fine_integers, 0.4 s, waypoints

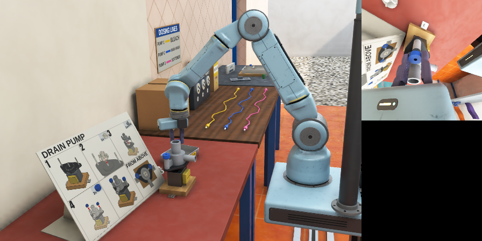R 504 85 159, 1 0 -100, -81 -59 -1, 24. Base. Camera 51 1283 643, 33 -89 -30, -94 -33 -5
50419,8496,15853,-27921,14225,-140,2385,0,0,0

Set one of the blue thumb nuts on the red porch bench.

49947,8329,18853,-26113,17317,-144,1,-5,62,0
